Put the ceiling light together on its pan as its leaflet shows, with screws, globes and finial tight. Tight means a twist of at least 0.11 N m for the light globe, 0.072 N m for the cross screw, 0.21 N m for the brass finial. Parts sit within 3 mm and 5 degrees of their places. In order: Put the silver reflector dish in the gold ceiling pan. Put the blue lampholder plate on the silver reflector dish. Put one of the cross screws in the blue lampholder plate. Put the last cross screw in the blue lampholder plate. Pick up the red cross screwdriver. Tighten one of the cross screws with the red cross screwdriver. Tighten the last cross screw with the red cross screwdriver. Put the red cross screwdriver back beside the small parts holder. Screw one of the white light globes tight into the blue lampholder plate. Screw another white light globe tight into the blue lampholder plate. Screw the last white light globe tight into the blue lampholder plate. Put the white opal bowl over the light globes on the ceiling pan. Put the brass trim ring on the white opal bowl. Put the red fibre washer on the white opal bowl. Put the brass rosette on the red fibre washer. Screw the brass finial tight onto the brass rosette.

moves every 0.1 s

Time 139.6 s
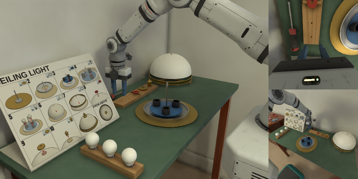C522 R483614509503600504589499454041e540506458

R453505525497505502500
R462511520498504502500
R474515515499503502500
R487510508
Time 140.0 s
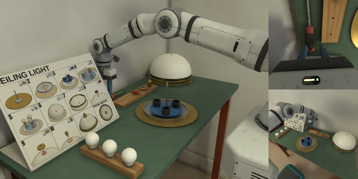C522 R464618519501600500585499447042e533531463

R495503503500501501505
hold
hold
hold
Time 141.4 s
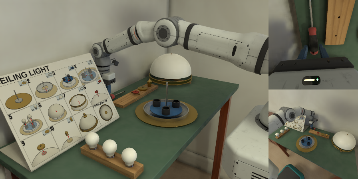C522 R464624520500600500584500445040e532537464

R500512500
R500509500
R500506500
hold
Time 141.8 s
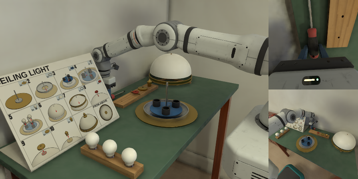C522 R464628520500600500583500445039e532540464

hold
R500499500500500500496
hold
hold
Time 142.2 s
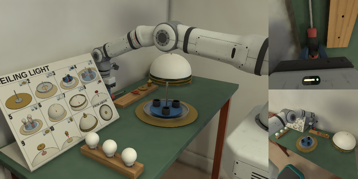C522 R464628520500600500583500445035e532540464

R500500500500500500496
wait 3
R500500500500500500496
hold
hold
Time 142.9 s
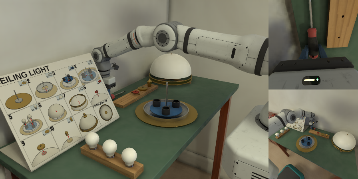C522 R464628520500600500583500445033e532540464

R500484500
R500467499
R501456499
R502455499499500500500
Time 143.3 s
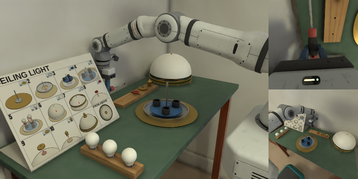C522 R464614520500600500583500445033e533532463

R504456496493500502500
R509459492485500504500
R516466486473501506500
R521472480464502509500
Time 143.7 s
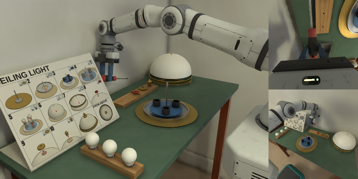C522 R468598515493596472583490445033e538526467

R524474479460503515500
R524471479461505519500
R523469480464508523500
R522469482467510526500
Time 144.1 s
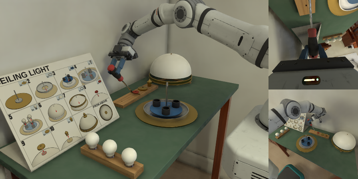C522 R478586506464561430582485445033e550522476

R522469486470514529500
R521470488474518530500
R520472491479521530500
R519477493484521527500
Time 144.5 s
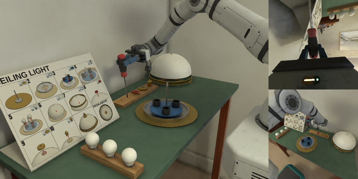C522 R485575502432517429571495430033e563509479

R515491496489517520505
R510506497493511513500
R505518498496506507500
R502525499498502503500
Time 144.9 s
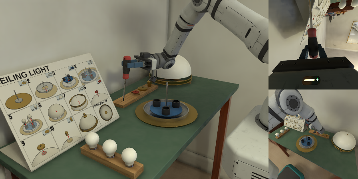C522 R490577500418492443557500418033e566509481

R501529500499500501500
R500528500
R500517500
R500505499
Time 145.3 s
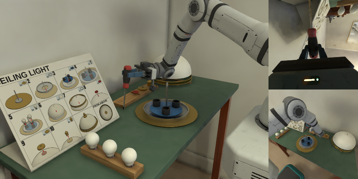C522 R490586500418491443557500418033e565517484

hold
hold
R504504503502501498500
R508509505504501495500
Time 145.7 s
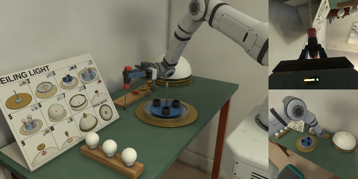C522 R491587501418493443557500418033e565517484

R512510508506500490500
R515514511510500485500
R517517513513500482505
R517519513515500479500
